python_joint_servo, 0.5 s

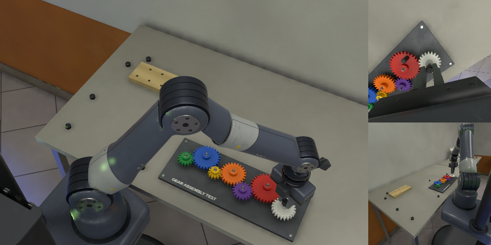R joints 58 44 76 0 60 -36, 331 -432 81, 1 -1 -100, -38 -92 0, 18. Torso joints 457. Base. Camera -330 -480 1177, 54 30 -78, 49 -87 0
arm.servo_j([1.012, 0.762, 1.324, 0.003, 1.048, -0.621])
arm.gripper.move(0.018)
torso.move(0.457)
base.move(0.000, 0.000, 0.000)

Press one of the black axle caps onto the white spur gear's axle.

arm.servo_j([1.012, 0.773, 1.324, 0.003, 1.037, -0.621])
arm.gripper.move(0.000)
